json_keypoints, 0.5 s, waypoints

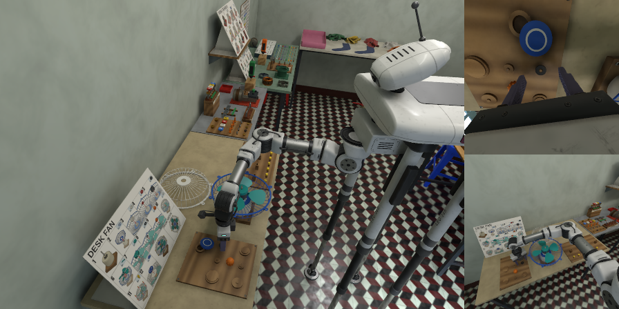R 733 224 39, 0 -1 -100, 6 -100 1, 65. Base. Camera 732 970 1044, -1 -79 -61, -100 -2 5
{"arm": {"points": [733.6, 224.8, 159.0, 731.0, 266.1, 38.6, 735.9, 181.0, 39.5]}, "base": [0.0, 0.0, 0.000]}

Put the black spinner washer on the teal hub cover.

{"arm": {"points": [734.6, 227.5, 148.9, 733.5, 254.6, 28.4, 736.8, 196.4, 29.4]}}
